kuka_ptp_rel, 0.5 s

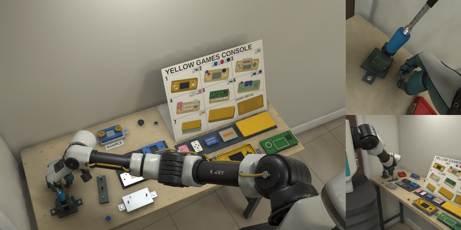R joints 38 32 48 46 -58 -37, 567 -501 816, 0 0 -100, 99 17 0, 9, tips 15 34 124, 24 59 125, 6 58 125, -10 43 56, -22 42 51. Torso joints 381. Base. Camera 361 111 1993, -16 -57 -80, -97 22 4

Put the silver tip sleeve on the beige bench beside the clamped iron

GRIP(14.6)
SET_thumb({thumb_x -0.2, thumb_y -11.4, thumb_z 2.3})
SET_index({index_x 1.5, index_y 8.0, index_z 1.8})
SET_middle({middle_x 0.1, middle_y 7.1, middle_z 2.0})
